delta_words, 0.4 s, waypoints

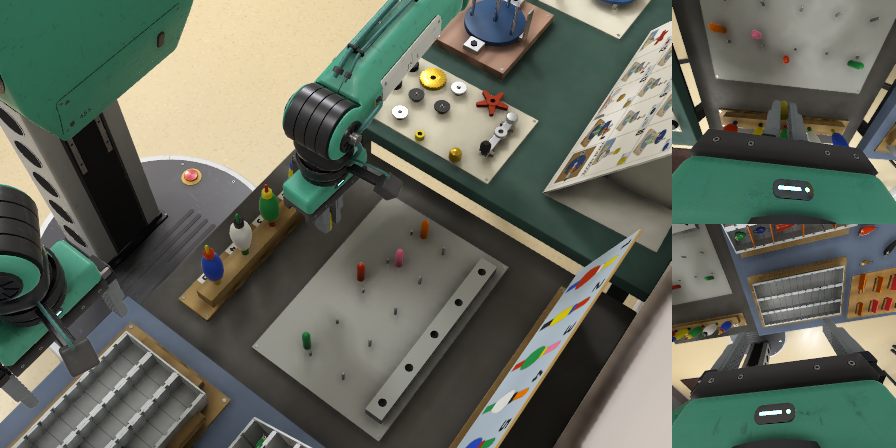R -274 734 311, 0 100 0, -61 0 -79, 110. L -25 926 582, 1 100 -1, -66 0 -75, 11. Base. Camera 1797, -1 85 53, 100 2 0

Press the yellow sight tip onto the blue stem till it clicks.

R right 0 tipaway 0 L left 5 up 39 away 88 tipaway 1 ccw 3 close 11 B500500500
